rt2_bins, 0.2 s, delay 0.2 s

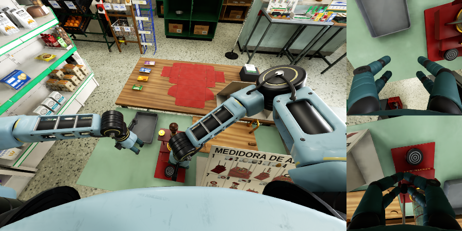R 240 -32 155, 0 0 -100, 30 95 -1, 0, tips 18 -7 128, 19 5 128, -19 14 131, -19 -14 131. L 311 192 181, 0 0 -100, -41 -91 0, 54, tips 18 35 131, 19 -35 132, -19 -36 132, -19 35 131. Base. Camera 124 0 730, 55 -1 -84, -2 -100 0

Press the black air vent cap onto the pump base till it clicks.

0 128 128 127 127 129 128 255 128 128 128 128 128 128 128 128 128 128 128 128 128 128 128 128 128 128 133 128 128 128 128 128 128 128 128 128 128 128 128 128 128 128
